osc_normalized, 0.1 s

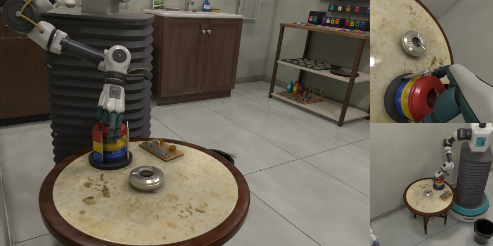R 118 -397 615, -24 7 -97, 29 -95 -14, 96, tips 15 -13 123, 24 106 124, 6 106 125, -10 41 66, -21 39 59. Base. Camera 374 -1310 1030, -3 92 -38, 100 6 6

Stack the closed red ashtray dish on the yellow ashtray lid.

[0.002, 0.000, 0.050, 0.000, 0.000, 0.000, -1.00, 0.000, 0.000, 0.000, 0.000, 0.000, 0.000, 0.000, 0.000, 0.000, 0.000, 0.000, 0.000, 0.000, 0.000, 0.000, 0.000, 0.000, 0.000]
